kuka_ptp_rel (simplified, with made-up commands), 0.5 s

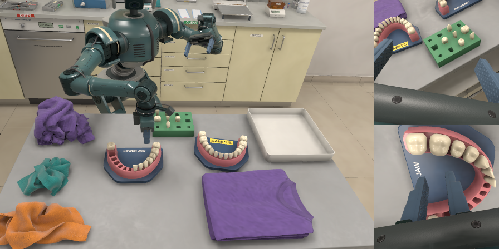R joints 91 59 -81 80 -91 100 -29, 510 -395 126, 0 0 -100, 77 -64 0, 24. L joints 52 45 -21 136 -92 73 -17, 372 73 275, 36 -82 -44, -90 -18 -39, 110. Torso joints 318. Base. Camera 1112 -986 870, -45 64 -62, 77 63 8

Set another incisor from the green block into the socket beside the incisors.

R: PTP_REL {A1 -1.01, A2 -3.45, A3 0.85, A4 19.74, A5 3.22, A6 -0.74, A7 26.22}
L: PTP_REL {A1 -0.54, A2 0.16, A3 0.05, A4 0.17, A5 -0.17, A6 -0.26, A7 -0.25}
SET_torso({t1 2.2})
